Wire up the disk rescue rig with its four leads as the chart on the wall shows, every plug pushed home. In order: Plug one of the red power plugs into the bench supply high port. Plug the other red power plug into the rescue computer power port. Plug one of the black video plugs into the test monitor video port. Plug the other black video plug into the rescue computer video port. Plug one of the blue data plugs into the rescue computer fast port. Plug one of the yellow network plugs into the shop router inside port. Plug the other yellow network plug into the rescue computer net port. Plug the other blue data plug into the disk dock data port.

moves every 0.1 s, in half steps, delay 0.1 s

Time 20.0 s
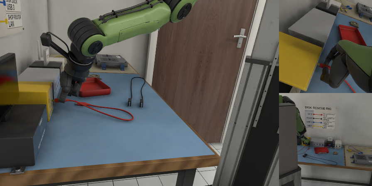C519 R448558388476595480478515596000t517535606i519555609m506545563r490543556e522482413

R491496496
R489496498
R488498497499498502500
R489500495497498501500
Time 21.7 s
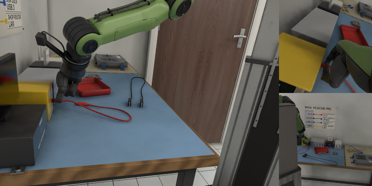C519 R446558387476595478478517596000t516536606i518556609m506545563r490543556e520480409

R501498498500500500500t500501499i500498499
R503498499t500499500i500501500
Rt499497500i499503500
R501500498500500500500t500496500i500503500
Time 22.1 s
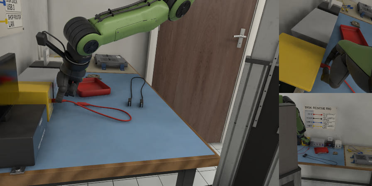C519 R446558387476595479478516596001t516535606i518557609m506545563r490543556e521480410

Rt500493500i499507499m500499502r500499502
Ri499509498m500499506r500498506
Rt501497500i499507499m500500507r500497507
R502498501t501498500i500503499m500500506r500498506
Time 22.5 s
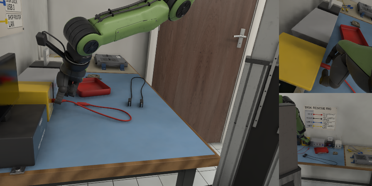C519 R446558387476595479478516596011t516528606i517566608m506544566r490541559e521480410

R506490502502500501500t501499500m500500506r500499505
R508480503503500502500i500499500
R509474504503500502500
R512474503503500502500m500500501
